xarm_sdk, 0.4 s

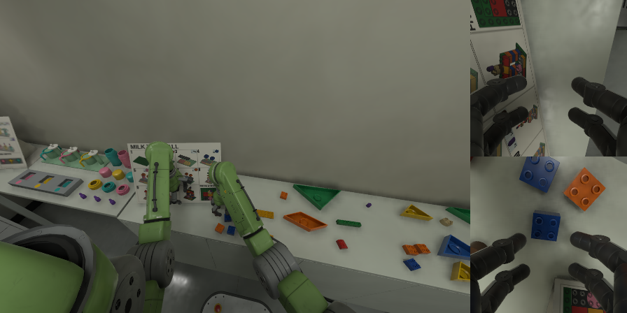R 451 122 51, 0 0 -100, -39 92 0, 43, tips 18 -29 146, 18 30 146, -18 29 146, -18 -29 146. L 443 330 115, 0 0 -100, -100 -3 0, 44, tips 18 30 146, 18 -30 146, -18 -30 146, -18 30 146. Base. Camera 114 17 722, 71 13 -70, 18 -98 0
right.set_servo_cartesian([451.1, 121.9, 50.5, -179.8, 0.1, -156.9])
right.set_gripper_position(288)
right.move_thumb(18.4, -29.2, 146.3)
right.move_index(18.4, 29.6, 146.3)
right.move_middle(-18.4, 28.7, 146.3)
right.move_ring(-18.4, -28.6, 146.1)
left.set_servo_cartesian([442.6, 330.4, 115.3, -179.8, -0.1, -88.1])
left.set_gripper_position(297)
left.move_thumb(18.0, 30.1, 146.5)
left.move_index(18.4, -29.9, 146.2)
left.move_middle(-18.4, -29.6, 146.1)
left.move_ring(-18.4, 29.8, 146.3)
base.move(0.0, 0.0, 0.0)

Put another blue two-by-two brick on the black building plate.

right.set_servo_cartesian([448.2, 113.5, 34.9, -179.8, 0.0, -166.3])
right.set_gripper_position(287)
right.move_thumb(18.4, -29.6, 146.2)
right.move_index(18.4, 29.3, 146.2)
right.move_middle(-18.4, 28.4, 146.2)
right.move_ring(-18.4, -28.1, 146.2)
left.set_servo_cartesian([442.8, 330.4, 115.2, -179.8, 0.0, -88.1])
left.set_gripper_position(296)
left.move_thumb(18.0, 29.9, 146.5)
left.move_index(18.4, -29.6, 146.2)
left.move_middle(-18.4, -29.6, 146.0)
